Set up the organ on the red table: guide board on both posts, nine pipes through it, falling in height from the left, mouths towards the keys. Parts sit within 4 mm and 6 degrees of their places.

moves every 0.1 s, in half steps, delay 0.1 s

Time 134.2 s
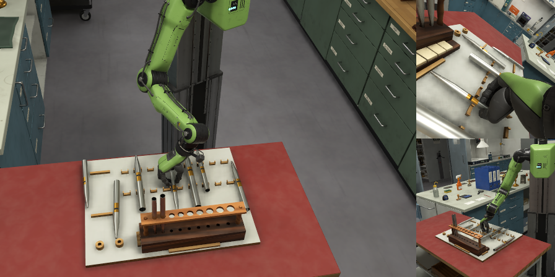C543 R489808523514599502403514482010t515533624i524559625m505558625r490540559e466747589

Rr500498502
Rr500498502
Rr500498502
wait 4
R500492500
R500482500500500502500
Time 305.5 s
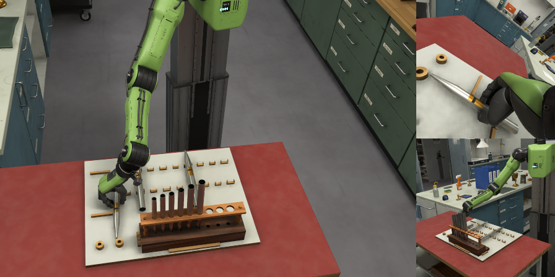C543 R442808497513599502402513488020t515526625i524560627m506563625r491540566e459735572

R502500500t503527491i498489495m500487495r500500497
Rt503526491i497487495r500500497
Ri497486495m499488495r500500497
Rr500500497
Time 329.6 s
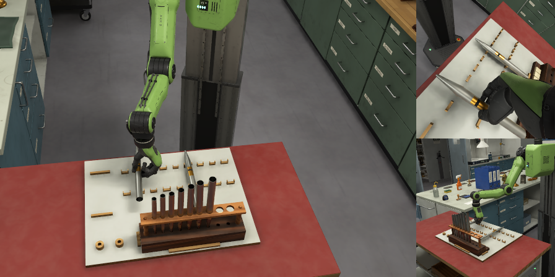C543 R460792520448584484584554508017t515530624i524562625m507562626r490536564e474739592

R479472505469512506500
R481472507470510506500
R484478510474508505500
R486482512478508504500
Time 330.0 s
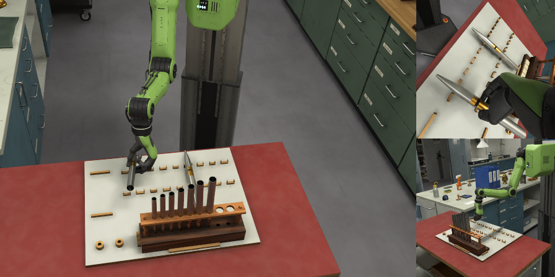C543 R456786520443577470582556488017t515530624i524562625m507562626r490536564e475746603

R490488511484506502500
R492492508488504501500
R495498505492502502500
hold
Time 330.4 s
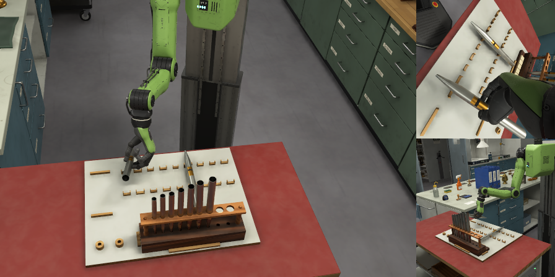C543 R453783522440571464580556477017t515530624i524562625m507562626r490536564e475749610

R500500500
hold
B500500501
B500500507
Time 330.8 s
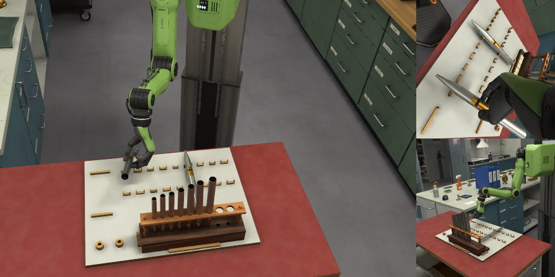C543 R453783522440570463580556476017t515530624i524562625m507562626r490536564e475749611

B500500520
B500500535
B500500548
R504500499 B500500559
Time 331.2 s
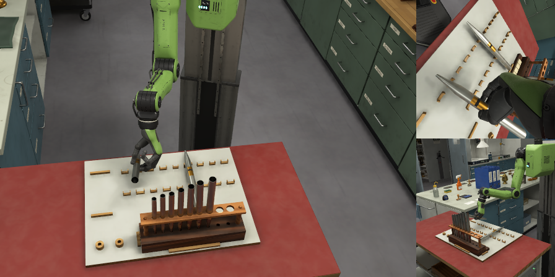C543 R462783518442570458581556482017t515530624i524562625m507562626r490536564e478749609

B500500567
B500500573
R502498500500500500500 B500500575
B500500575
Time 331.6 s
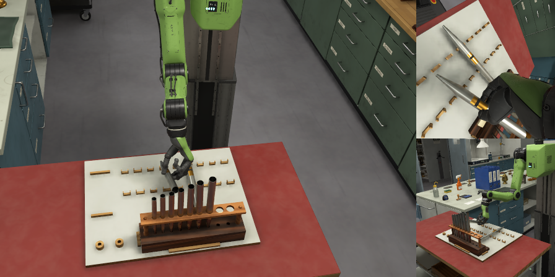C543 R490783509452571448583556499017t515530624i524562625m507562626r490536564e486749602

B500500572
R500500502 B500500566
B500500557
B500500545
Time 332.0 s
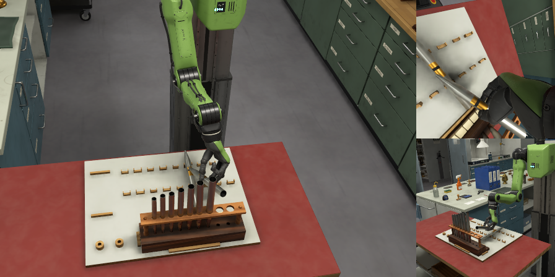C543 R520783506464571439582556516017t515530624i524562625m507562626r490536564e498749596

R498500500 B500500532
B500500518
R498500500
R498498500
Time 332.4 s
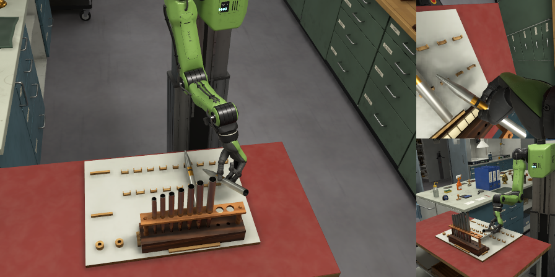C543 R532783507469570436580556522017t515530624i524562625m507562626r490536564e503749594

R498498500
hold
hold
hold
R501488489491502496500
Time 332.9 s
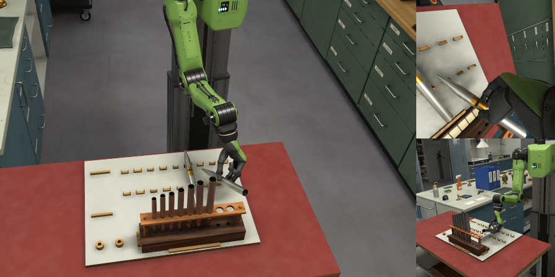C543 R532783507469570436580556522017t515530624i524562625m507562626r490536564e503749594

R502476475482504492500
R503464464474508488500
R504460460469508485500
R502458460467508484500
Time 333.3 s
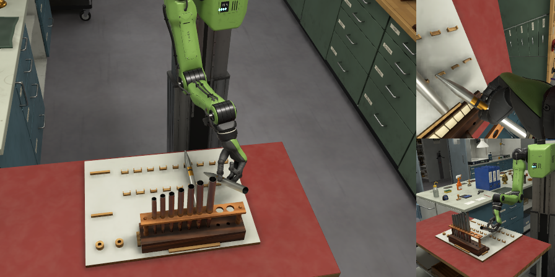C543 R532779502470564430583554513017t515530624i524562625m507562626r490536564e502750595

R501456463467508484500
R501456465467508484500
R500454467467506484500
R498452469467506484500
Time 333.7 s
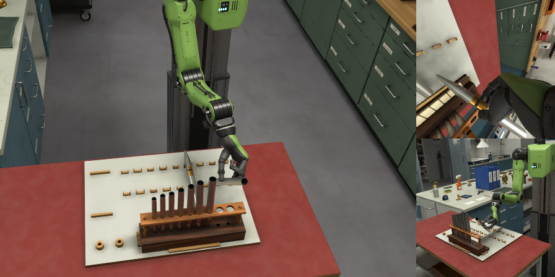C543 R532769493472549418589545496017t515530624i524562625m507562626r490536564e500751596

R499450471467506484500
R497450472467506484500
R495448474465506484500
R495446474464504482500
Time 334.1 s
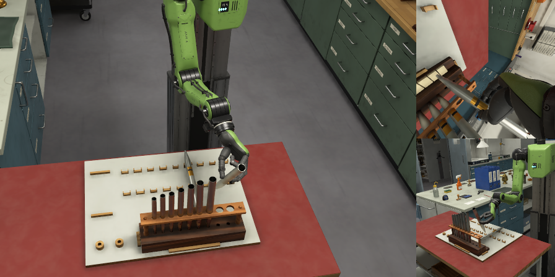C543 R532758487472532409593531483017t515530624i524562625m507562626r490536564e498752598

R496448476466504482500
R495456474469504483500
R494466475469502483500
R494478475474502486500
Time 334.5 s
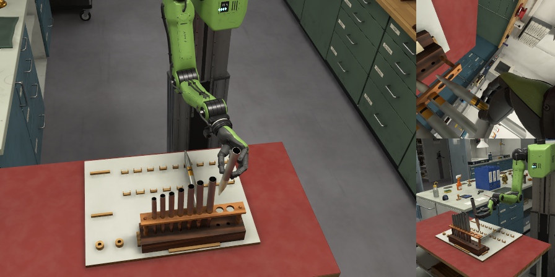C543 R531748482472514405595516475017t515530624i524562625m507562626r490536564e496752598

R494492475479502489500
R494502475486500493500
R495510479493500496500
R497508486
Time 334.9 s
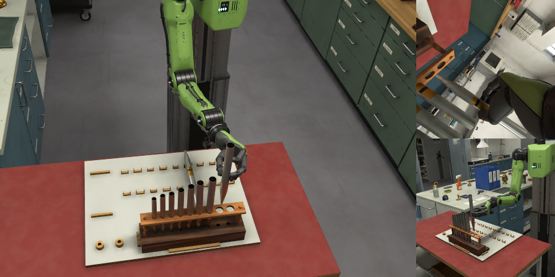C543 R529744475472499404596501472017t515530624i524562625m507562626r490536564e493751595

hold
R500500500
R500500500500500500500
hold
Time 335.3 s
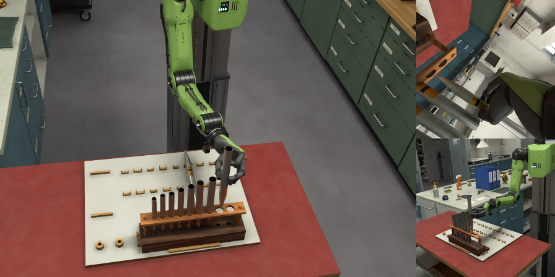C543 R529745474471498404596500471017t515530624i524562625m507562626r490536564e493751594

hold
hold
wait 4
R498506500
R496514501
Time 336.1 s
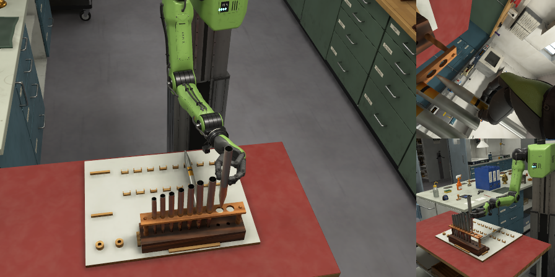C543 R529745473471498404596500471017t515530624i524562625m507562626r490536564e493751594

R494522501
R496526501
R500532500
R500538500
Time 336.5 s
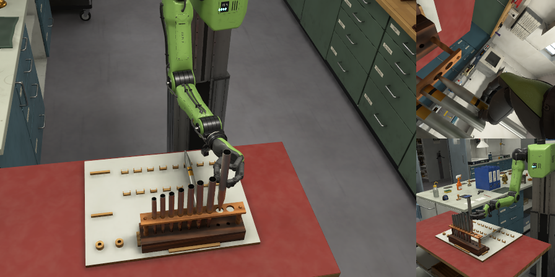C543 R528748474471498404596500471017t515530624i524562625m507562626r490536564e492751594

R500540502
R500540502
R502538501
R502536500
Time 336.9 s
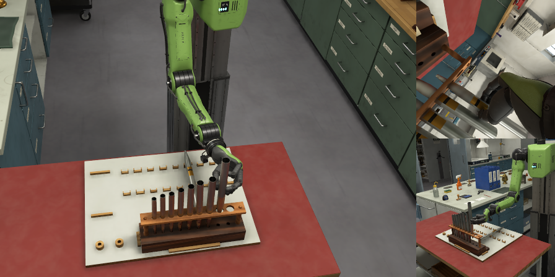C543 R528758474471498404596500471017t515530624i524562625m507562626r490536564e492751595

R502532500
R500526500
R500520502
R500516502
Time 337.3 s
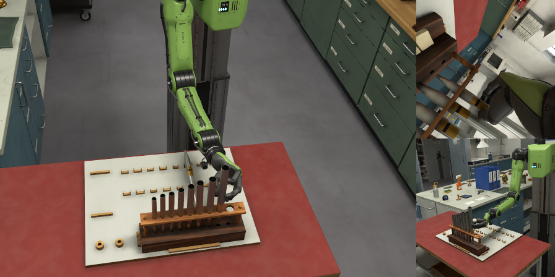C543 R528765474471498404596500471017t515530624i524562625m507562626r490536564e493751594

R500514500
R500514500
R500514500
R502514500
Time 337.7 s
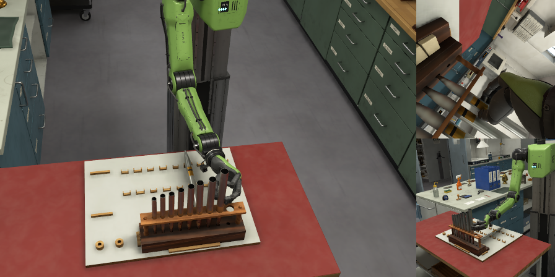C543 R528768474471498404596500471017t515530624i524562625m507562626r490536564e493751594

R502510500
R500506500
R500504500
hold
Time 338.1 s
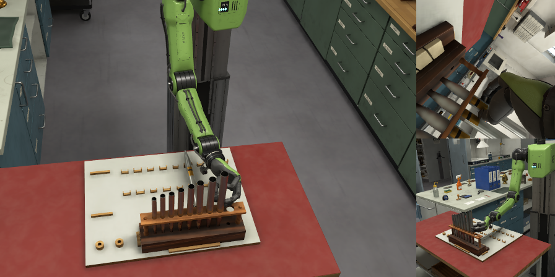C543 R528770474471498404596500471017t515530624i524562625m507562626r490536564e494751593

R500502502
hold
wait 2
Rt502519494i499492497m499489496r500498502
Rt500507498i500497499m500496498r500499501
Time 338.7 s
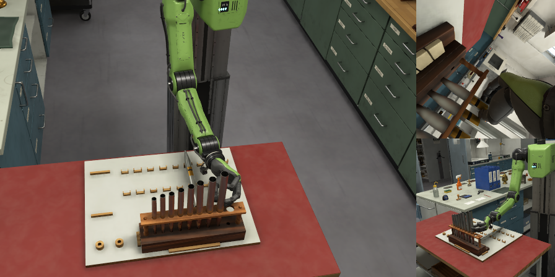C543 R528771474471498404596500471017t515530624i524562625m507562626r490536564e494751593

Rt500499500i500501500m500501500r500501499
Rt500498500i500502500m500502500
Rt500497500i500503500m500503500r500501499
Ri500503500m500503500
Ri500502500m500503500
Rr500502501
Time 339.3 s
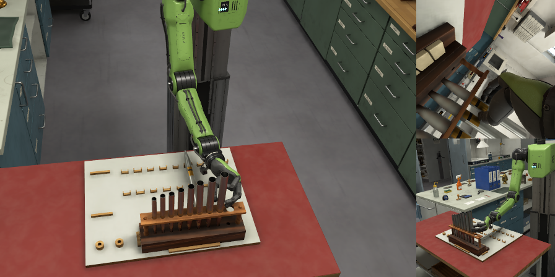C543 R528771474471499404596500471024t515526624i524566625m506566626r490536564e494751593

Rm500501499r500503502
R502498500m500500499r500503502
R502496501r500502501
R503494503t500501500
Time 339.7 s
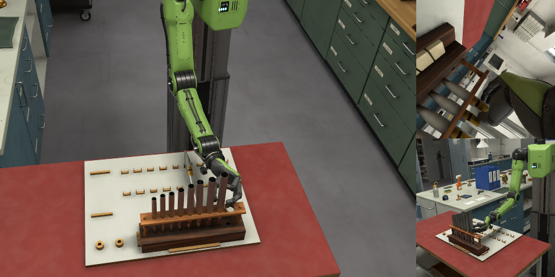C543 R528771474471498404596500471026t515526624i524567625m506568625r490539565e494751593

R502492510r500501500
R504490515
R505488521
R508486533
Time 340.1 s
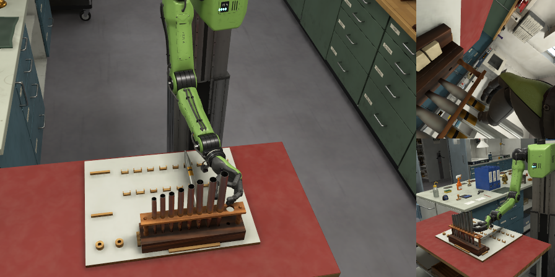C543 R529769475472499404596500472025t515527624i524567625m506567625r490540566e494751595

R509486541500500502500
R490496540506500507500
R467508531513500511500
R449522517520502515500
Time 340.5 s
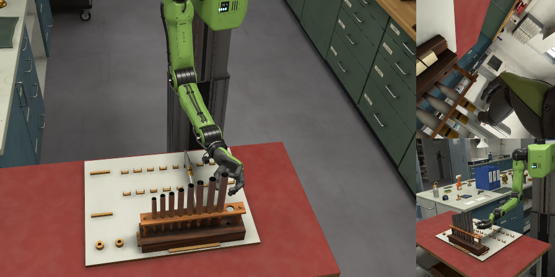C543 R529767483472500404596503472025t515527624i524567625m506567625r490540566e493753603

R446528508527502516500
R460530506531504515500
R482528511532504512500
R504528515534502510500
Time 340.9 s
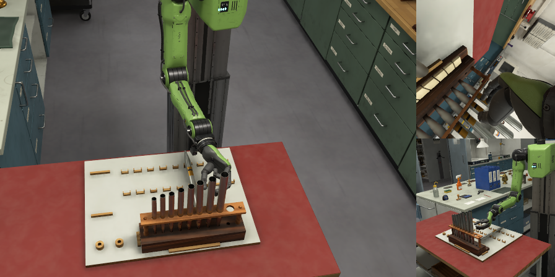C543 R519773486470514406594518473025t515527624i524567625m506567625r490540566e486754605

R519526518535502508500
R524526521534500506500
R523528525534500506500
R523528533534498506500
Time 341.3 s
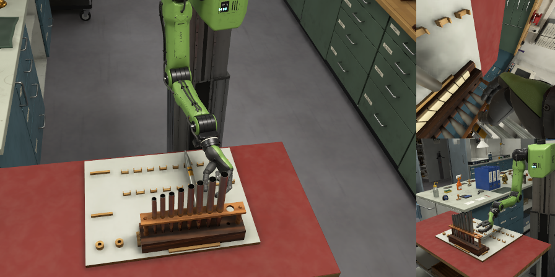C543 R522780490467535412593530478025t515527624i524567625m506567625r490540566e489754604

R525526539535498508500
R528526546534496506500
R529524550534496504500
R528518546530496503500
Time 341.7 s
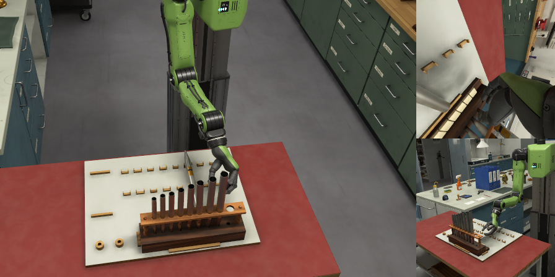C543 R527786499467555423591539488025t515527624i524567625m506567625r490540566e495753603

R527512541523496500500
R521508532516498500500
R512508522513498501500
R507504511509498502500
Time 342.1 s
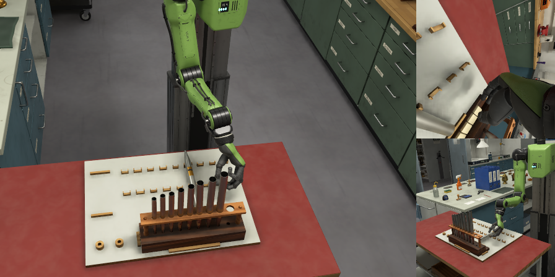C543 R532790508468567433591541497025t515527624i524567625m506567625r490540566e500753604

hold
hold
hold
B500500499
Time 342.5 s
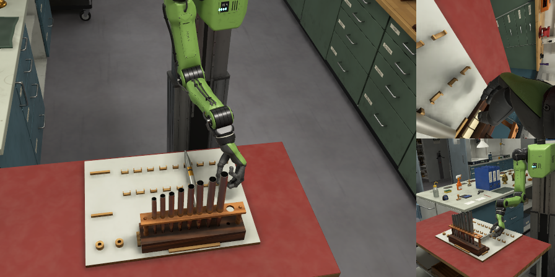C543 R533791509468569435591542500025t515527624i524567625m506567625r490540566e501752604

B500500489
B500500472
R498500500 B500500454
R496500501 B500500445
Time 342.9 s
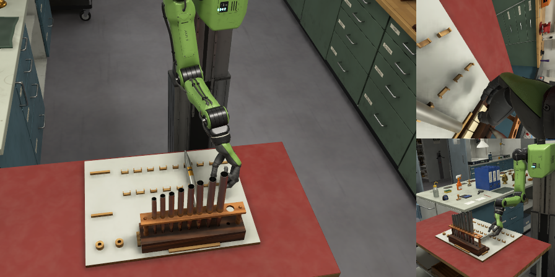C543 R526791509465569437591542495025t515527624i524567625m506567625r490540566e499752605

B500500447
B500500459
B500500478
R504500499
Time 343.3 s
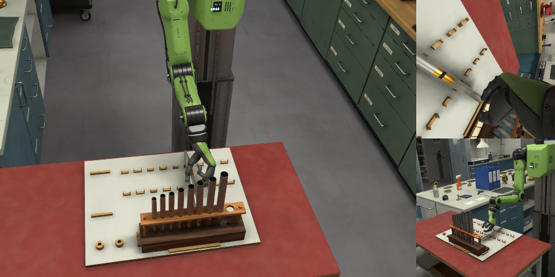C543 R507791509457569442589542483025t515527624i524567625m506567625r490540566e493753608

R504500499
hold
hold
hold
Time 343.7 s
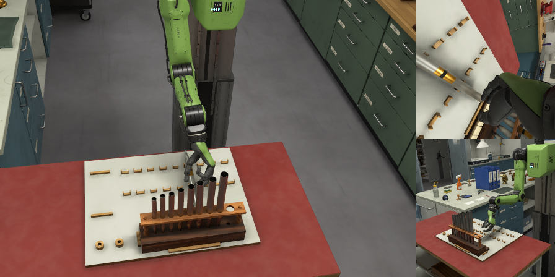C543 R506791509456569443589542482025t515527624i524567625m506567625r490540566e492752609

R504506499511500501500t500498500i500502500m500502500
R509514496521498503500t500497500i500503500m500503500
R513516493528498505500
R513516495533498506500
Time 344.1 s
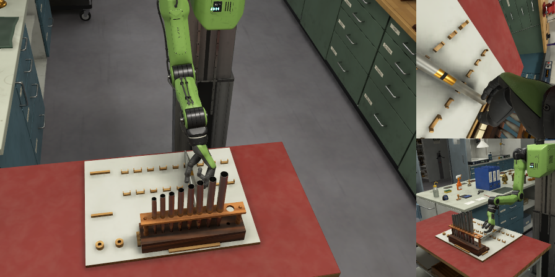C543 R507792509456573448589544486028t515525624i524568625m506569625r490540566e493751605

R512512499536498505500
R513510503537498507500
R512508507535496508500
R509508512535496508500
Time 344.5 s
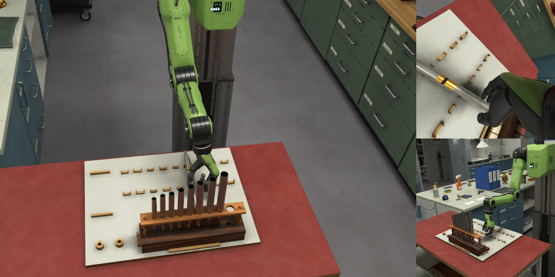C543 R509795509453582467587549499031t515524624i524570625m506570625r490540566e495746592

R508508515531498507500
R506506515526498506500
R503506514519498503500
R502506510513500503500
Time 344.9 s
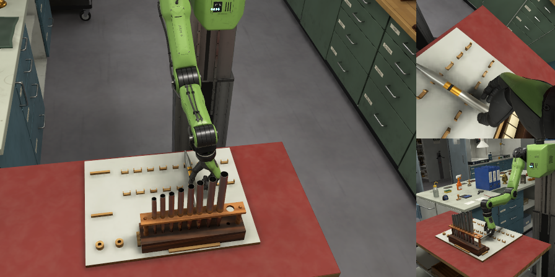C543 R510797513450585485584552513031t515524624i524570625m506570625r490540566e498741583

R501506506507500502500
hold
hold
R500500500500500500500
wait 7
R498510500
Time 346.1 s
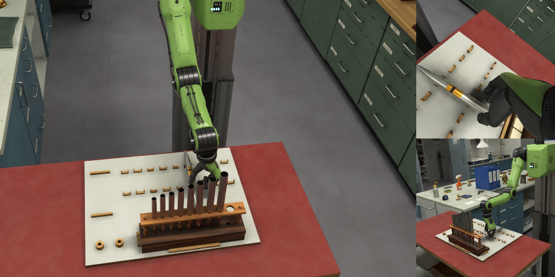C543 R510798514449585490584552517031t515524624i524570625m506570625r490540566e498739580

R496522501
R496528499
R495528497498500500500
R495522497
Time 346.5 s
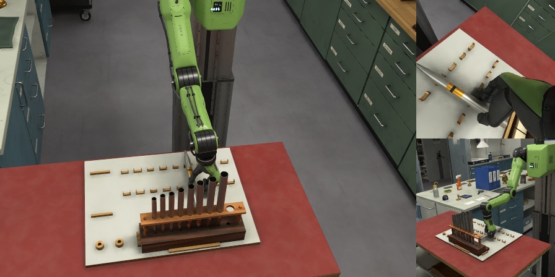C543 R510802514448585490583553517031t515524624i524570625m506570625r490540566e498739580

R498516500500500500500
R500508502
hold
hold
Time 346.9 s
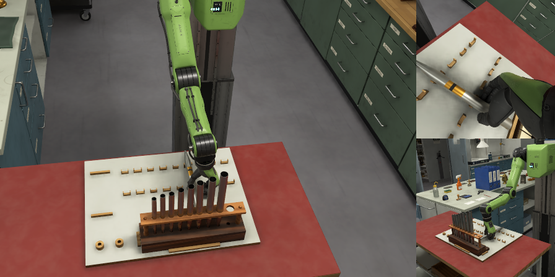C543 R509806514448585489583553516031t515524624i524570625m506570625r490540566e497739580

R500500500500500500500t500506500i500496500m500495500
hold
Ri500496500m500495500
Rt500499500i500496500m500495500
Ri500496500m500499500
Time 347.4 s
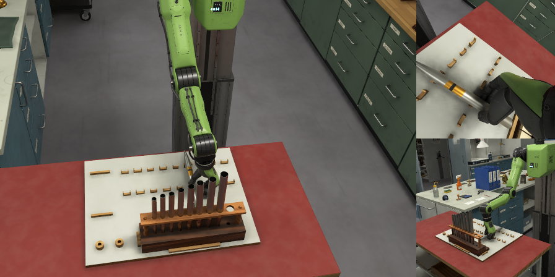C543 R509806514448585489583553516022t515528625i524566625m506566625r490540566e497739580

Ri499496500
Rt501503499i499500500m500499499
Rt501513497i499497499m500494498r500500499
Rt502522493i499492497m499490496r500500497
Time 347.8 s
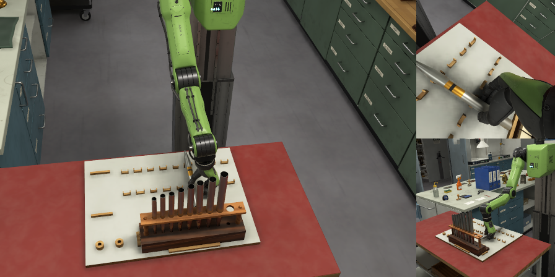C543 R509806514448585489583553516022t514526625i524563625m506564625r490540566e497739580

Rt503526491i498488496m499488495
Rm499488495r500500497
Rt503524492r500500497
Ri499488496r500500497
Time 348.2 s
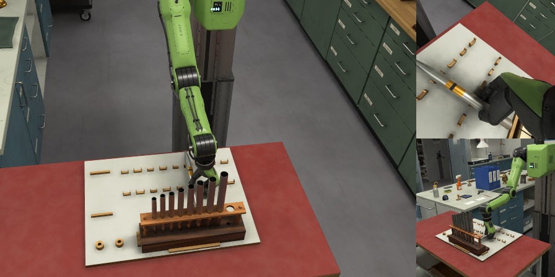C543 R509806514448585489583553516018t515530624i523563625m506563625r490540563e497739580

Rr500500497
hold
Rr500498502
hold
